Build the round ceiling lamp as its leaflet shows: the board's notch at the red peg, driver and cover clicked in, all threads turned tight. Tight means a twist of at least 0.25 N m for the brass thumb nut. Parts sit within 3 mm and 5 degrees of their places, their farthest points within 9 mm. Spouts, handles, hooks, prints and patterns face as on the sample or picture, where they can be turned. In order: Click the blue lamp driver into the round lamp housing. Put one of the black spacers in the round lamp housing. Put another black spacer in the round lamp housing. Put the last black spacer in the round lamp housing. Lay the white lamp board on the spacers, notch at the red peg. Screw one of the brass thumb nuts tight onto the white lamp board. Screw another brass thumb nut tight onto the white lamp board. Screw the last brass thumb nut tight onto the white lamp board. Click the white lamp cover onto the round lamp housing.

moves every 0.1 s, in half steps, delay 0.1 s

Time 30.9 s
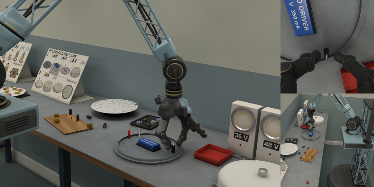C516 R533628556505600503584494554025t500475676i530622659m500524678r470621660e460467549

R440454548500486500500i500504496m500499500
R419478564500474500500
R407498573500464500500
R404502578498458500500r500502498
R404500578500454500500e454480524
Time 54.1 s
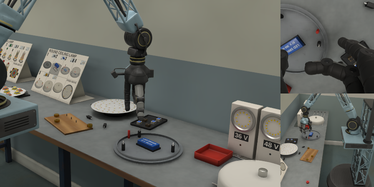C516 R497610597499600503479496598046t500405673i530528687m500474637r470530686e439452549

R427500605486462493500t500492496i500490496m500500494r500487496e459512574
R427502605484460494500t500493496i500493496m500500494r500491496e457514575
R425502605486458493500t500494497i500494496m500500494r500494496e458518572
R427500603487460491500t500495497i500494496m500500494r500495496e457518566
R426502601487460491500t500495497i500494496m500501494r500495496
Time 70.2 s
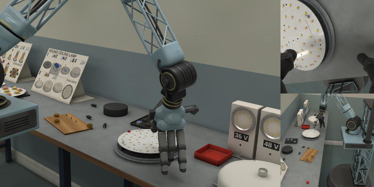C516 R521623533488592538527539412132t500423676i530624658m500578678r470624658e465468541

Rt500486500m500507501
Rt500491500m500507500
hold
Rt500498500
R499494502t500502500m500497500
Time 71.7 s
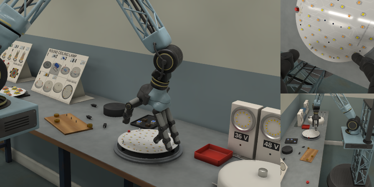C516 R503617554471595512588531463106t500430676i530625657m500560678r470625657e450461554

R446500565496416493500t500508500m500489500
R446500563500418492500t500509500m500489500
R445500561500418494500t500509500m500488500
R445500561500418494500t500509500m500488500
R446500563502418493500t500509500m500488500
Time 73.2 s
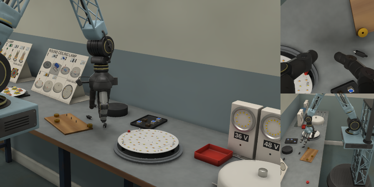C516 R464622599504599490469511595032t500468676i530624657m500523677r470624657e423452564

R461520543508418506500t500507499i500498501m500495499r500499501
R463522542506418507500t500512497i500496504m500484495r500496504
R465522542506420507500t500501500i500498502m500503501r500497503
R468522537506428507500i500502498m500508502r500502499
R475518531503440505500
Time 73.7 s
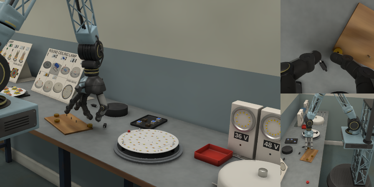C516 R453627611502600498412503547022t500475675i530621660m500520676r470621660e429454564

R481514521503458503500m500504501e516512508
R487510514501476504500
R493504506500490502500i500501500
hold
hold
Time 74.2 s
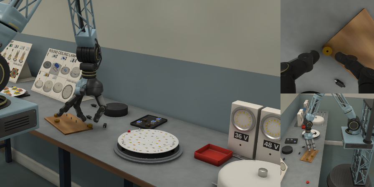C516 R449630615500600500402500521031t500472675i530626656m500526678r470624657e434457566

hold
R500514500
R498528500
R498532500
R500524500
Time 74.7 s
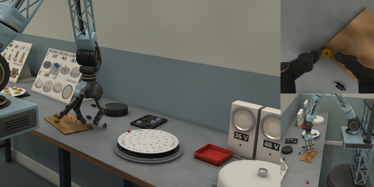C516 R449634616500600500402500521031t500471675i530625657m500526678r470624657e435459568

R500512498
R500504500
Rm500501501
hold
Rt500501500m500500501
Rt500504501m500497501
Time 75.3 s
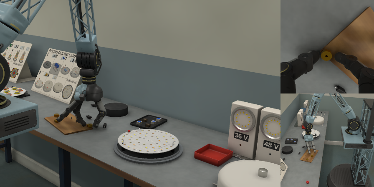C516 R449636615500600500402500521031t500472675i530625657m500526677r470625657e436461570

hold
Rt500504500m500496500
Rt500506500m500496500
Rt500506500m500495500
Rt500505500
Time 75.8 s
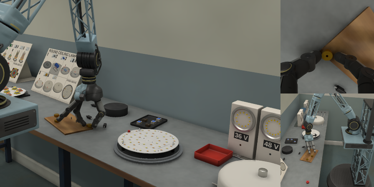C516 R449636616499600500402499521024t500477676i530625657m500524678r470624657e437461570

Rt500506500
Rt500506500m500495500
Rt500502499m500498499
Rt500503498i500497502m500493498r500496503
Rt500504497i500492506m500490497r500493506
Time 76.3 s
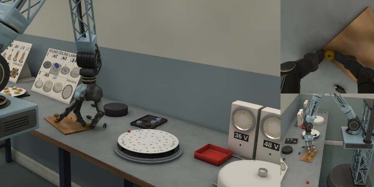C516 R449636616499600500402499521020t500482676i530625657m500525678r470624657e437461570

R502500500i500493506r500492506
R503482497i500492506r500492506
R506462492i500492506r500492506
R518442473500494500500i500492506r500492505
R531436451500488500500i500492505r500492505
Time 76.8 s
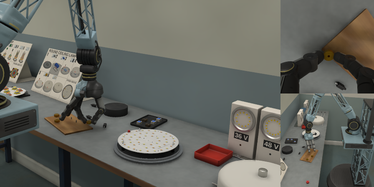C516 R450631614500600500402500521018t500481675i530613666m500523677r470613666e435458567

R545444431500482500500i500492505r500492505e492462419
R549458424500478500500i500492505r500492505
R554476418500476500500i500492505r500492505
R559488413500476500500i500494503r500491504
R558496411498476500500
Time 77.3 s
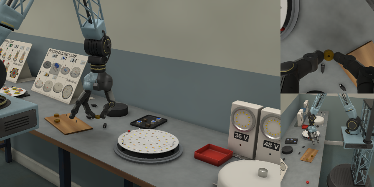C516 R463619595500600501400500502018t500481675i530601674m500523677r470600674e435449546

R558500411498474500500
R558504411500474498500i500497501r500499501
R558506411500474498500
R553508417498474500500
R550510421498472500500
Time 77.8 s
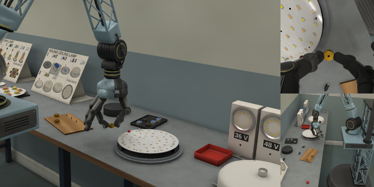C516 R478620571500600501403500477018t500481675i530596676m500523677r470595676e442449528

R543510434500476498500
R531508451500480498500
R519506470500486498500
R509502487
hold
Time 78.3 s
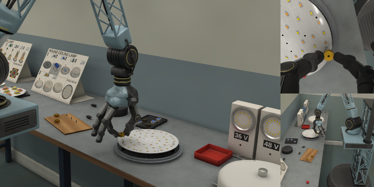C516 R487622558500600501409500459018t500481675i530596676m500523677r470595676e448451517

hold
hold
R504508501497500503500
R509514504493500506500
R510518506495500505500
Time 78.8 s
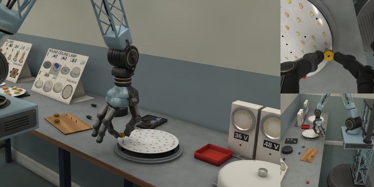C516 R487623558499600499409499460018t500481675i530596676m500523677r470595676e449452517

R505514503
R502512500
R500512500
R500514500
R500514500
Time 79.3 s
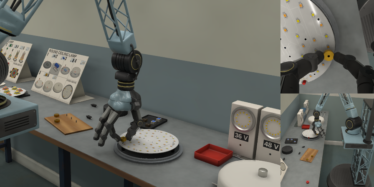C516 R488627558497600498409497460018t500481675i530596676m500523677r470595676e454456520

hold
R500502500
hold
hold
R500502498500548500500t500506498m500490497r500501499
R501502498501596498500t500510497i500501500m500484495
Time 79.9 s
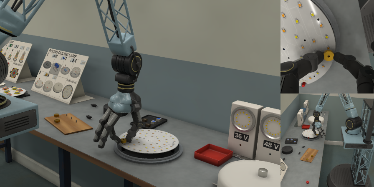C516 R489628558497600498407497463018t500481675i530596676m500522677r470595676e455456520

R501500498501614498500i500499500m500483494
R499500496501616496500e474490546
R499500496499616496500t500511496r500499500
R499500496499614496500
R499500496500612498500e477496549
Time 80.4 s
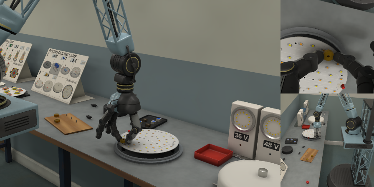C516 R489628557499600500422500563017t500481676i530595676m500522677r470595676e449454530

R499500496500612500500
R498500499500614500500
R498500499500612500500
R498500499500612500500
R498502499500612500500
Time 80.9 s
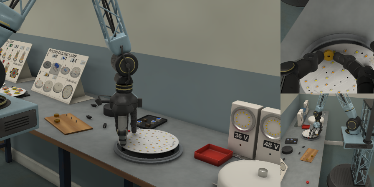C516 R488628557500600500516500599017t500482676i530595676m500522677r470594676e444453541

R498502500500612500500e480506550
R498500500500612500500
R498500500500612500500
R499502502500612500500
R500502502500612502500
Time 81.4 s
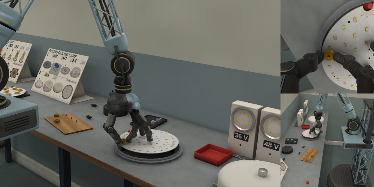C516 R488628557500600500594500534017t500482676i530595676m500522677r470594676e439454553

R500500502500612500500
R500502502500610500500e477516557
R502502501500608500500
R502502501500604500500
R502502501500602500500
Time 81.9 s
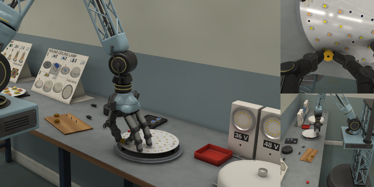C516 R487628557500600500571500430017t500481676i530595676m500521677r470594676e432458570

R504502501500600500500
R504502501500600500500
R504502499500598500500e479530557
R504502499498594500500
R506502499498594500500m500486495
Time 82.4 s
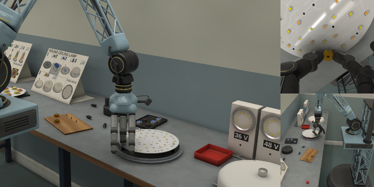C516 R488628558500600500495500400017t500481676i530595676m500521677r470594676e427463581

R506502499500594500500
R505502497500594500500
R503502497500592500500
R503502495500590500500
R503504495500582500500e491534537
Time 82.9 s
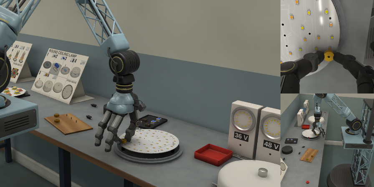C516 R489628558500600500415500447017t500482675i530595676m500522677r470594676e421473595

R503502495500548500500
hold
hold
Rm500482494
R499502496500500502500t500507497m500488496
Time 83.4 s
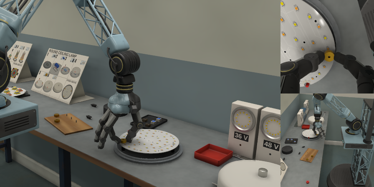C516 R489628558501600500406501467017t500483675i530595676m500523677r470594676e420475598

R495498497t500502499m500496499
R491496496498496500500t500499500m500501500
R491492496498482500500
R493490498500462500500t500501499m500502500
R495494497500436500500t500501499m500502500
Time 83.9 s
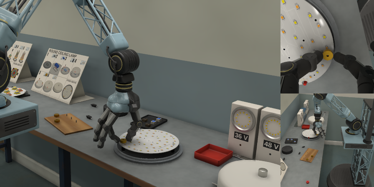C516 R488627557500600500409500459021t500479676i530595676m500523677r470594676e419474597

R497498497500418500500t500497499i500504498m500504500r500504498e514474466
R500500498500410500500m500503500
R500500500498406500500t500497499m500501500
R500500500498406500500t500498500m500499500
R500500502500404500500t500498500i500507497m500498500r500507497
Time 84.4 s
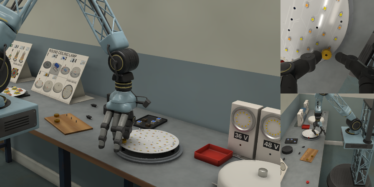C516 R488627557500600500464500407027t500476675i530598674m500527677r470598674e423466587

R502500500500404500500t500497501i500516491r500516491
R502498500500402500500t500497501i500519488r500518489
R500498502500400500500i500515489r500517489
R500500502500398500500t500498500i500511492
R502500501500396500500i500507494m500500501r500507494
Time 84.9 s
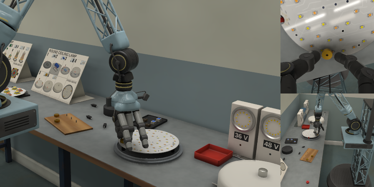C516 R488627557500600500553500415028t500473676i530618662m500525677r470620661e428459574

R500500502500394500500e519484454
R500498500500394500500i500501499
R498498500500394500500i500503497
R500498502500392500500i500503497r500501499
R500500502500390500500i500505496
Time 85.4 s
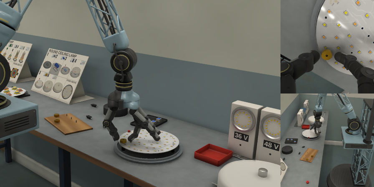C516 R488626558500600500600500509030t500472676i530620661m500525678r470624657e435454558

R500500502500388500500
R499498502500384500500i500505496
R496500501500384500500
R498500500500384500500e517496461
R498500500500384500500
